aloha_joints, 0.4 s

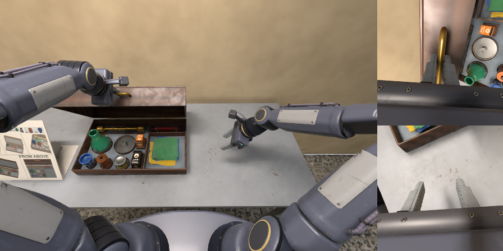R joints 29 31 27 114 -7 30 -74, 446 -157 184, 16 47 -87, 95 -31 0, 53. L joints -33 10 -37 103 -17 31 -86, 536 273 371, 60 0 -80, -80 -1 -60, 10. Torso joints 592. Base. Head 0 52. Camera 48 -1 800, 62 0 -78, 0 -100 0
[-0.569, 0.180, -0.639, 1.800, -0.294, 0.541, -1.507, 0.09, 0.504, 0.533, 0.468, 1.984, -0.129, 0.531, -1.287, 0.49, 0.592, 0.000, 0.000, 0.000, 0.000, 0.901]

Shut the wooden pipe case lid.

[-0.603, 0.116, -0.661, 1.914, -0.380, 0.580, -1.437, 0.06, 0.502, 0.534, 0.468, 1.983, -0.130, 0.532, -1.286, 0.49, 0.592, 0.000, 0.000, 0.000, 0.000, 0.901]
